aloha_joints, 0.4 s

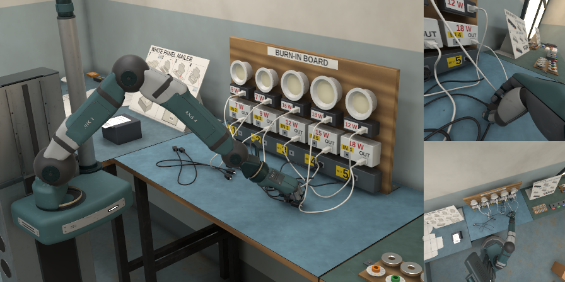R joints -46 37 102 -7 46, 496 495 14, -9 52 -85, 98 18 0, 13, tips 17 27 124, 15 67 125, 6 43 74. Torso joints 473. Base. Camera 1378 -687 802, -66 65 -38, 71 70 -5
[-0.795, 0.645, 1.780, -0.115, 0.805, 0.14, 0.017, 0.027, 0.124, 0.015, 0.067, 0.125, 0.006, 0.043, 0.074, 0.473, 0.000, 0.000, 0.000]

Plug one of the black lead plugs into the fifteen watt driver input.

[-0.794, 0.639, 1.793, -0.115, 0.802, 0.15, 0.014, 0.027, 0.124, 0.015, 0.068, 0.125, 0.007, 0.043, 0.074, 0.473, 0.000, 0.000, 0.000]
